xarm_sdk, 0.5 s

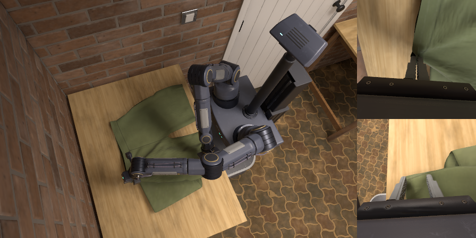R 315 226 28, 0 64 -77, 100 0 0, 43. L 723 133 63, 24 0 -97, -97 0 -24, 3. Base. Camera 674 417 1448, -20 -34 -92, -93 37 6
right.set_servo_cartesian([314.8, 225.7, 27.8, -179.9, -39.9, 90.1])
right.set_gripper_position(331)
left.set_servo_cartesian([722.8, 132.9, 62.5, -166.3, -0.3, -90.0])
left.set_gripper_position(23)
base.move(0.0, 0.0, 0.0)

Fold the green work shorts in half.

right.set_servo_cartesian([314.6, 226.1, 20.7, -179.8, -39.9, 90.0])
left.set_servo_cartesian([722.9, 133.0, 62.5, -166.2, -0.2, -90.0])
left.set_gripper_position(3)
